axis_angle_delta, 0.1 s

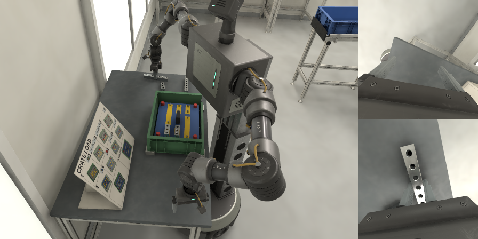R 109 -647 21, 0 0 -100, -61 -79 0, 25. L 390 390 112, 0 0 -100, 96 -30 0, 110. Base. Camera 701 826 1096, -35 -64 -68, -90 44 5

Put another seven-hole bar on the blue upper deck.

right position: 0.0 0.0 0.0; gripper: 0.1
left position: 0.0 0.0 0.0
